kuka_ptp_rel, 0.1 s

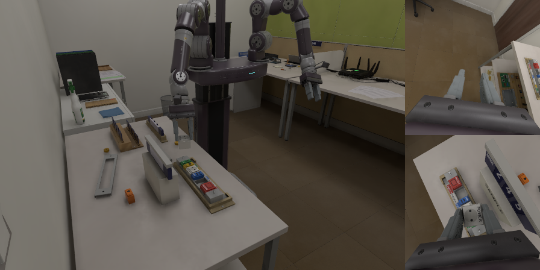R joints 41 6 79 62 -121 -12 -79, 423 -452 182, 44 -14 -89, -31 -95 0, 44. L joints 26 -6 76 93 111 37 43, 435 230 229, 64 -31 -71, -20 -95 24, 35. Torso joints 833. Base. Camera 1192 -774 606, -79 41 -45, 47 88 -2

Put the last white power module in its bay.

R: PTP_REL {A1 -1.76, A2 5.29, A3 -1.88, A4 -4.95, A5 -1.96, A6 -1.90, A7 0.00}
R: GRIP(33.8)
L: PTP_REL {A1 0.03, A2 0.36, A3 -0.79, A4 0.65, A5 0.25, A6 0.09, A7 -0.34}
